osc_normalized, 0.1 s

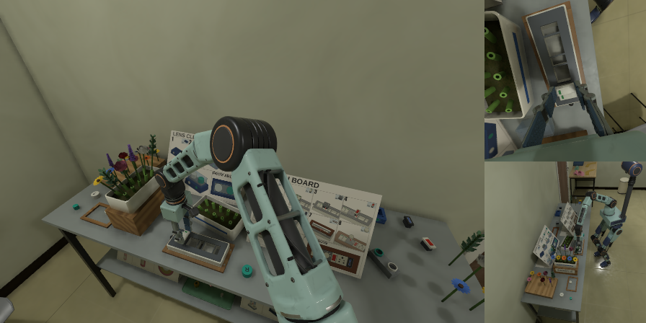R 537 270 859, 1 0 -100, -90 44 -1, 44. Base. Camera 7 123 1536, 81 -11 -57, -14 -99 0

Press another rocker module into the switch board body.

[-0.003, 0.003, -0.004, 0.000, 0.000, 0.000, 0.51, 0.000, 0.000, 0.000]
